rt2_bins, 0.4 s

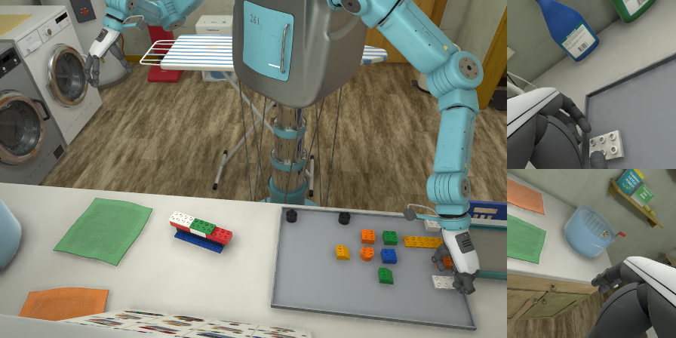R 476 -308 282, 0 0 -100, 100 0 0, 96, tips 15 -12 123, 21 106 124, 4 106 125. L 222 700 26, 0 0 -100, -40 -91 0, 17, tips 17 -24 106, 17 -70 108, 7 -44 74. Base. Camera 823 729 794, -48 -56 -68, -73 68 -5

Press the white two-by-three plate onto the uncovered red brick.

0 128 128 128 128 128 128 0 128 128 128 128 128 128 128 128 128 128 128 116 128 130 128 225 128 124 128 128 132 128 128 128 128 128 128 128
